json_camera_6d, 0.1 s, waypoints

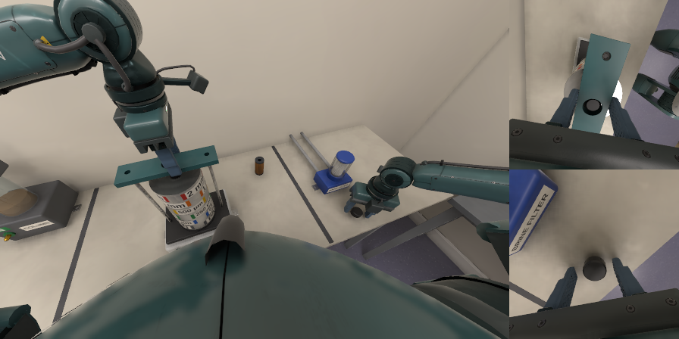R 346 140 570, -1 64 77, 95 24 -19, 56. L -162 -20 341, 0 65 76, 33 72 -62, 48. Base. Head -7 50. Camera 551, 0 -64 -77
{"right": {"position": [0.346, 0.140, 0.570], "rotation": [0.304, -0.731, 0.611, 0.953, 0.237, -0.190], "gripper": 0.056}, "left": {"position": [-0.162, -0.020, 0.341], "rotation": [0.945, -0.244, 0.217, 0.327, 0.715, -0.618], "gripper": 0.048}, "base": [0.000, 0.000, 0.000], "head": [-0.121, 0.871]}

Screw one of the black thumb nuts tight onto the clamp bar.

{"right": {"position": [0.345, 0.143, 0.574], "rotation": [0.304, -0.732, 0.610, 0.953, 0.238, -0.189], "gripper": 0.056}, "left": {"position": [-0.163, -0.011, 0.350], "rotation": [0.948, -0.237, 0.213, 0.318, 0.717, -0.620], "gripper": 0.038}, "base": [0.000, 0.000, 0.000], "head": [-0.122, 0.871]}
